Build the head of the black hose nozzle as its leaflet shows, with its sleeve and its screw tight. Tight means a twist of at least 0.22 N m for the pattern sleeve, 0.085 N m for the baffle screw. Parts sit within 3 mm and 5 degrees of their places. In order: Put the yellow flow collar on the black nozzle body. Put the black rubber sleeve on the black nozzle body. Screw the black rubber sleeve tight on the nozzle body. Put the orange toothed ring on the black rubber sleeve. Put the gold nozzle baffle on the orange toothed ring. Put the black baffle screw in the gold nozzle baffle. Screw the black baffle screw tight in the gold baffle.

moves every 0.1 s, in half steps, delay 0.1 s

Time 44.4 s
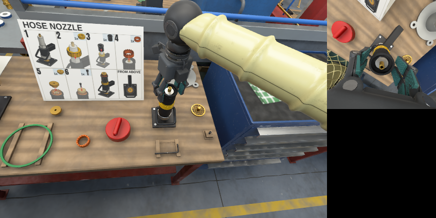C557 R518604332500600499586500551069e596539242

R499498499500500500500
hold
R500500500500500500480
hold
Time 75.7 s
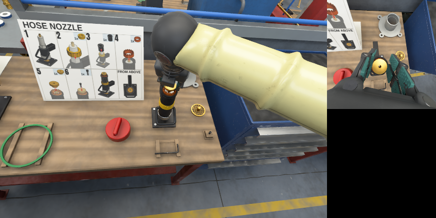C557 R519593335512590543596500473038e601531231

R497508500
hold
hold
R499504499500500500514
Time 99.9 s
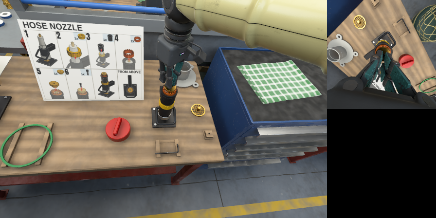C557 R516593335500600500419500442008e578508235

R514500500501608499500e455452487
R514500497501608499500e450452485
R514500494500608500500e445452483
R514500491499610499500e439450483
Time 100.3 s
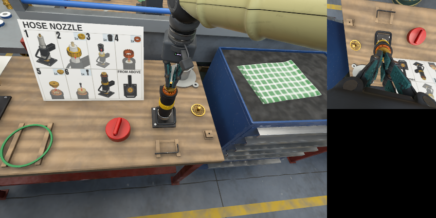C557 R519593336499600501402499520008e569498232

R513500487500610497500e435450484
R511500486500608497500e428450483
R508500486499608499500e421454484
R505500483499608499500e416456486
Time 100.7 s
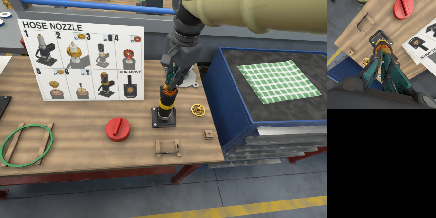C557 R521593334500600501449499586008e556488228

R503500483500608500500e411458486
R500500483500610500500e404462488
R497500483499610499500e397468492
R495500485499608499500e394474495
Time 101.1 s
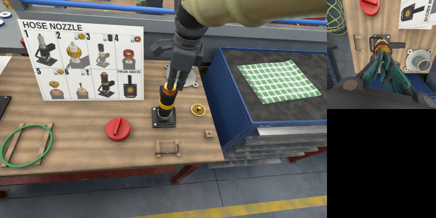C557 R521593332499600501529500596008e537479225

R494500486499608499500e391480498
R491500489499608499500e388486501
R490500490499608499500e385494503
R490500493501596499500e398500505
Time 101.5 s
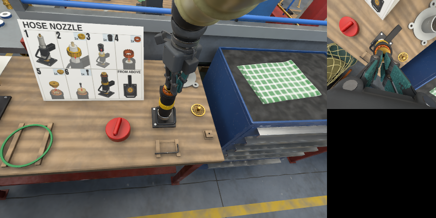C557 R520593329499600500590501544008e515475225

R494500494500556497500
hold
hold
R503500497500500500515
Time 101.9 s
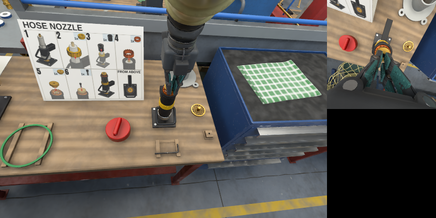C557 R518593329500600500599500510008e501475225

R503500497500500500509
hold
hold
R497500500499498499500
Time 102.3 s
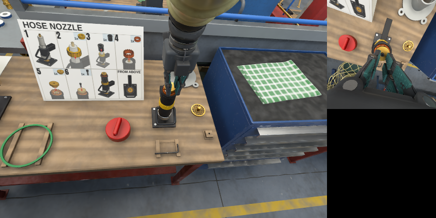C557 R519593329500600500600500510017e502475225

R501498499499468499500
R507500501499426499500e575498497
R513500504499402501500
R513500507499396501500
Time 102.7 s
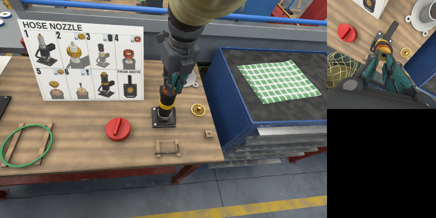C557 R520593329501600500589499545017e509475225

R507500510499396499500e600514502
R503498511499398499500e601520505
R504498510497398500500e596526507
R503500511497396500500e592532508
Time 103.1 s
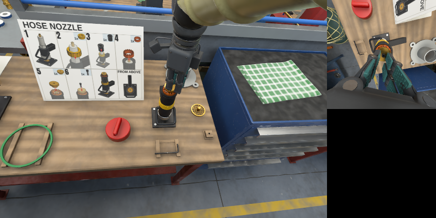C557 R521593331501600500531500595017e531478225

R499500513500398500500e586536511
R495500511500398500500e582538513
R493500510497396500500e577540516
R493502510497396500500e570544517
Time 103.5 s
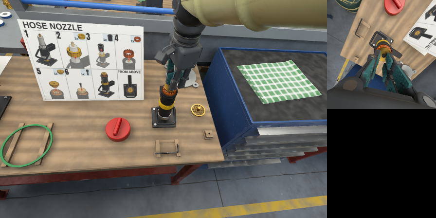C557 R521593334500600500455500589017e550485227

R490502510499398499500e565544516
R489500506499398499500e560544516
R487498502499398499500e554544516
R486500500499396501500e550546515
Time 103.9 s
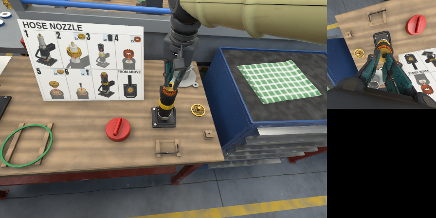C557 R520593335501600500405501531017e564494231

R486500500499396501500e545544513
R487500499499398499500e543544513
R487500496499398499500e540542513
R489500492499396499500e537540511
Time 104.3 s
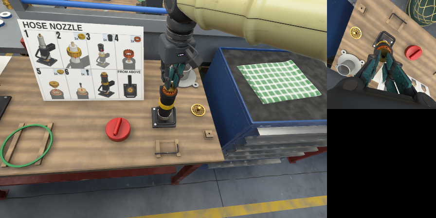C557 R517593335501600500411500455017e574504234

R490500490499396499500e536540509
R491500489499398499500e534540508
R494500489497398500500e533538506
R496500487497396500500e533538504
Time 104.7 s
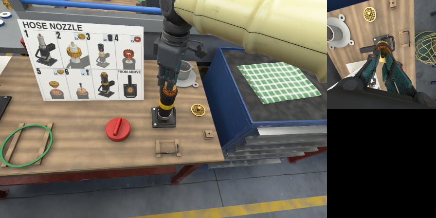C557 R515593333501600500468500405017e582513236

R498500487499396499500e531536502
R501500487499398499500e528536502
R504498487497398500500e528536502
R505500489497396500500e527536501
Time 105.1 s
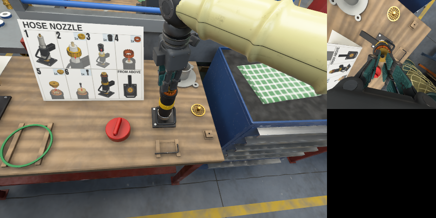C557 R515593331501600500545500411017e588521237

R508500491499396499500e524534501
R507500493500396500500e524532501
R508500494499398499500e520530502
R511500497499400499500e517528503
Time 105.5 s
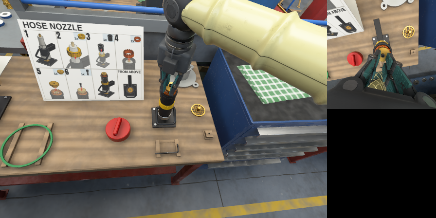C557 R517593329500600500595500469017e594528238

R508500500499428499500e511522503
R500498500500470500500
R499498499500494500500
R499498499
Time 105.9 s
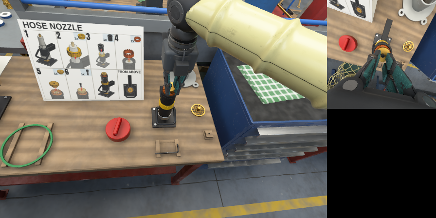C557 R519593329500600500599500510017e597533238

R499500499500500500483
hold
hold
hold
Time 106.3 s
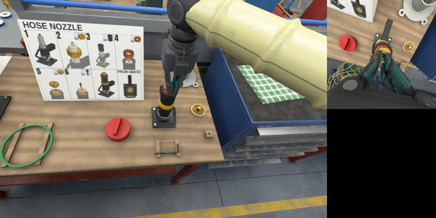C557 R519593329500600500599500511008e597533238

R500498500500502500500
R496498499500532500500
R492498500500574500500
R489498503501598501500
R487498504501604501500e482472499
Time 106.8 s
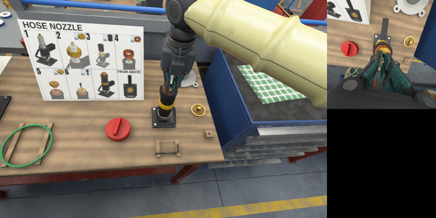C557 R518593329500600500599500484008e595530238

R490500507503606500500e479470499
R492500509503606500500e476466499
R494500509503606500500e474466498
R497500511501608501500e472464498
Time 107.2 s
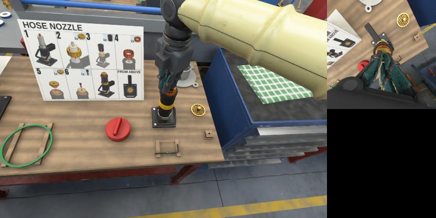C557 R515593330500600500558500419008e590524238

R500500511500610500500e469462498
R503500511501610499500e467460496
R506500511501610499500e467460494
R509500508501610499500e466458492
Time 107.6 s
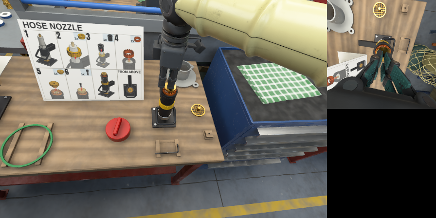C557 R515593333500600500480500402008e584516237

R510500507501610499500e463456489
R513500504501610499500e462456488
R514500503501610499500e459454488
R514500500500610500500e456452485
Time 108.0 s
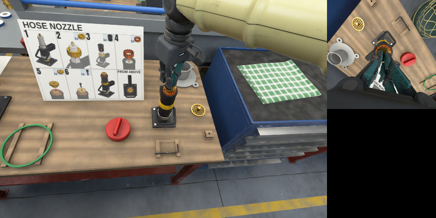C557 R516593336499600500414500449008e577507235

R515500495499610499500e452452484
R515500493499608499500e447452485
R514500491500608497500e442450483
R513500487500610497500e436450483
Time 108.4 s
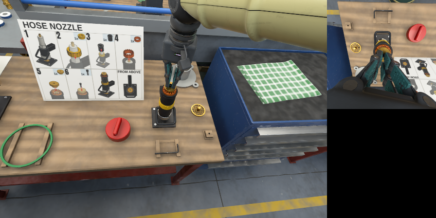C557 R519593336499600500404499528008e567497232

R511500486499610499500e430450483
R510500484499610499500e423450484
R505500483499608499500e418454484
R503500483499608499500e411456486
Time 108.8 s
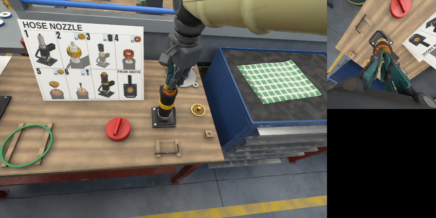C557 R521593334499600501457499590008e554487228

R500500483499608499500e405460489
R497500483499610499500e401464490
R495500485500610500500e394470492
R493500485501610499500e391476495
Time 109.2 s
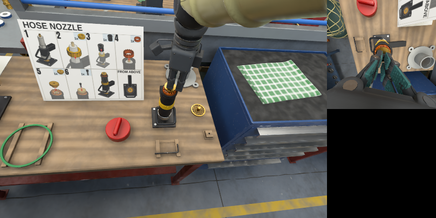C557 R521593331500600500537500593008e535479225

R490500487500610497500e390484499
R490500490499610499500
R490500493500588500500
R496500496500546500500
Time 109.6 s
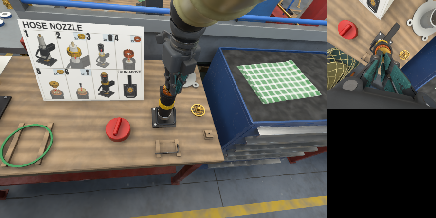C557 R519593329500600500594500535008e512475225

hold
hold
R501500499499500499514
R501500499499500499509
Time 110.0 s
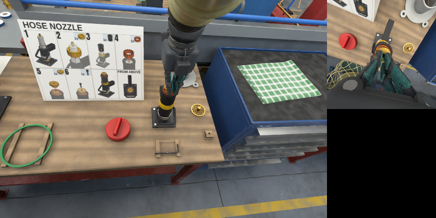C557 R519593329500600500599500515008e505475225

hold
hold
R499500499500494500500
R503500500500460500500e542500496
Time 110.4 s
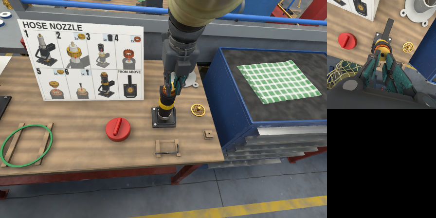C557 R519593329500600500599500515017e505475225

R509500503499420499500
R514500505499400499500e602506498
R511500508499396499500e608512501
R506498508499398501500e602518504
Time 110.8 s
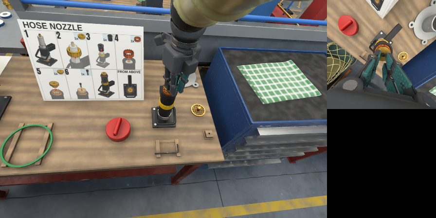C557 R521594329501600500579500561017e519476225

R502498510499398501500e596526507
R503500511499396499500e592530508
R502500513499398499500e586536511
R497500511497398500500e584538514
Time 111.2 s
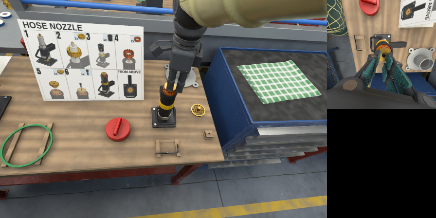C557 R522593332501600500512500599017e540481226

R495500511497396500500e578542514
R493500510500396500500e571544516
R492500509500398500500e565544516
R490500507499398499500e561544517
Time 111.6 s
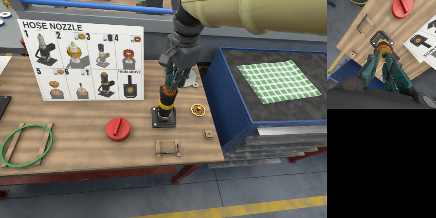C557 R521593334501600500439500579017e557490229

R487500507499396499500e555546517
R486502503497396500500e550546518
R486500500497398500500e547544515
R486500497499396499500e543544513
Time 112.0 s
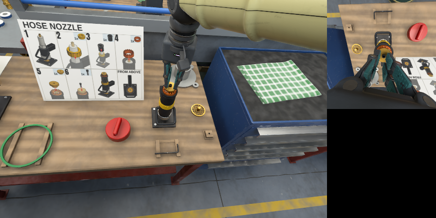C557 R519593336501600500401501513017e569499233

R487500496500396500500e540542511
R487500493500398500500e537540511
R489500492499398499500e536540512
R490500490499396499500e533540509
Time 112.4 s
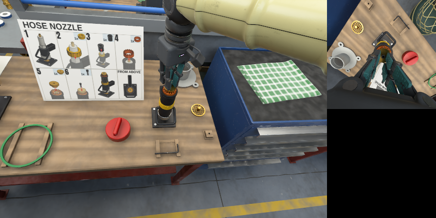C557 R516594335500600500421500439017e578508235

R494500489497396500500e531538508
R496498487497398500500e531538505
R497500486499396499500e530538504
R500502486499396499500e528536502
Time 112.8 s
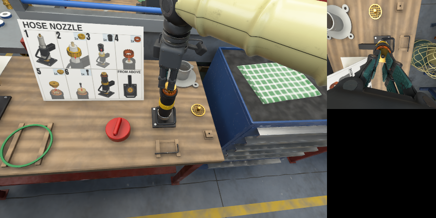C557 R515593333500600500487500401017e585517237

R503498489499398499500e528534502
R504498490499398499500e526534502
R507500490499396499500e524534501
R507500493497396500500e524534501
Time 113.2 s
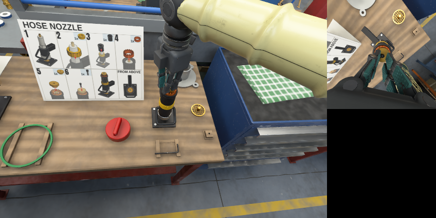C557 R516593330501600500561499421017e591525238

R508500494497396500500e521532501
R510500496499396499500e518530501
R511500497499402499500e516526501
R506500500500436500500e510516501
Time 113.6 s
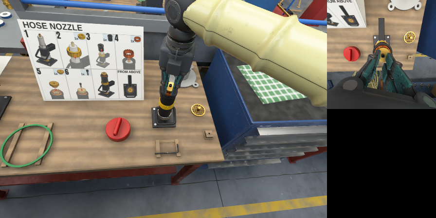C557 R518593329501600500599499487017e596532238

R500500500500476500500
R499498499
hold
hold
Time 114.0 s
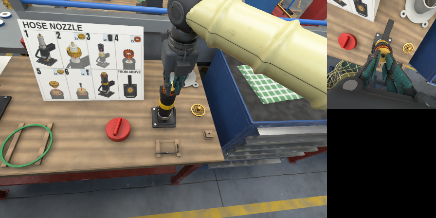C557 R519594329500600500599500516017e597534238

R499498499500500500483
hold
hold
hold
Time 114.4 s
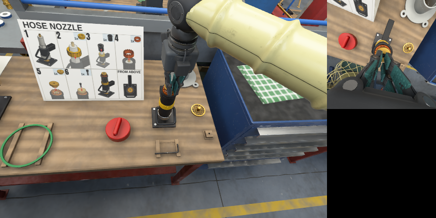C557 R519593329500600500599500516008e597534238

R499498499500504500500
R494498500500540500500
R489500500500580500500e487480499
R487500502501600501500e484476499
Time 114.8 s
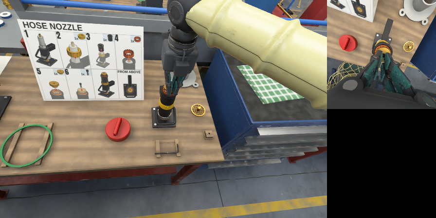C557 R518593329500600500600500504008e596532238

R487500504503604500500e482472499
R490500507503602500500e479468499
R492500509501604501500e479468499
R494500509501604501500e477466498
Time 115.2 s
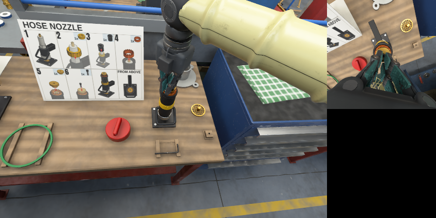C557 R516594330500600500575500434008e592526238

R497500511503604500500e474466498
R500500511501604499500e473466496
R502500510501604499500e472464495
R504500510501604499500e470462493
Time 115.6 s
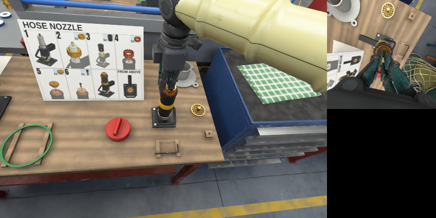C557 R515594332500600500506500400008e587519238

R507500510501604499500e470462493
R510500507501604499500
R511500505501604499500
R513500504501602499500e467460488
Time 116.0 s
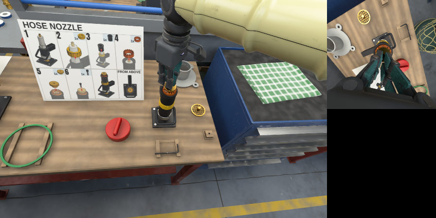C557 R515594335500600500433500426008e580511236

R514500500500602500500e467462488
R514500497500604500500e462456485
R515500495500604497500e456454485
R513500493500602497500e450454485
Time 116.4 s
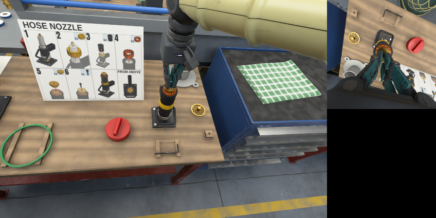C557 R518594336499600500400499495008e573503234

R513500490499602499500e446452484
R511500488500604500500e442452483
R511500486499604499500e436452483
R508500486499602499500e429454484
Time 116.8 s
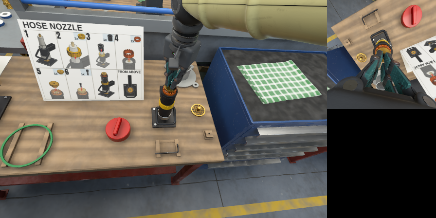C557 R521594335499600501426499567008e562493230

R505500483499602499500e423454484
R503500483499602499500e419458486
R500500483499602499500e414460489
R498500484499602499500e406464490
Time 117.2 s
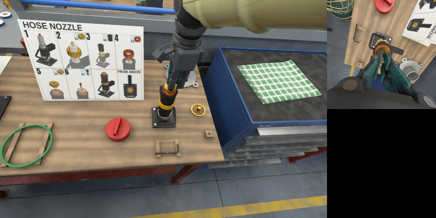C557 R522594333499600501494499600008e547483227

R495500485499602499500e402470492
R494502486500604500500e399474495
R493502487501604499500e397480498
R490502490500602497500e393486502
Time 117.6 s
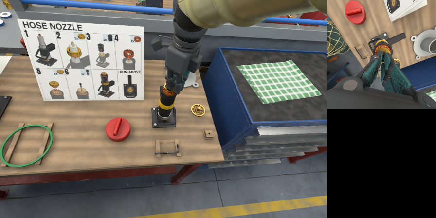C557 R521594330499600500566500575008e527477225

R490502493499598499500e395494505
R493502496500564500500
R499500496499524499500
hold
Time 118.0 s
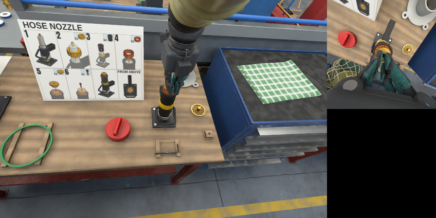C557 R519594329500600501598500519008e508475225

hold
R501502499500500500514
R501502499500500500509
hold
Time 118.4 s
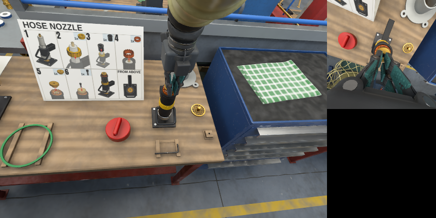C557 R519593329500600500599500517014e508475225

hold
R500500500499496499500
R503502500499466499500e489502503
R507502501499428499500e499502504
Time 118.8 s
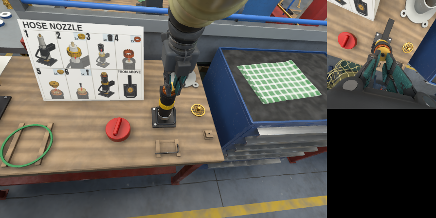C557 R519594329500600500598500517017e508475225

R509502503499410499500
R510504507497408500500
R510504507497408500500
R507506507500412500500
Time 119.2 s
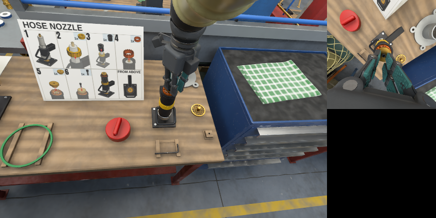C557 R521594330501600500571500570017e515475225

R503506506500442500500e557510502
hold
hold
hold
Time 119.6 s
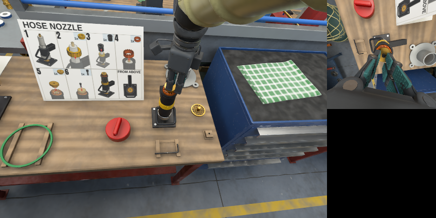C557 R521594331500600500535500594017e527477226

R501504499500500497483
hold
hold
R500504497
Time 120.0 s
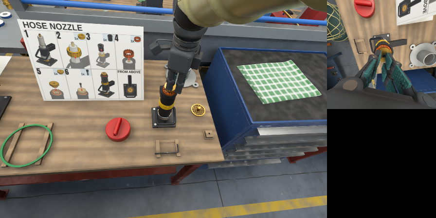C557 R522594331500600500535500594009e527477226

hold
hold
R499504496500518500500
R497504492500552500500e453492499
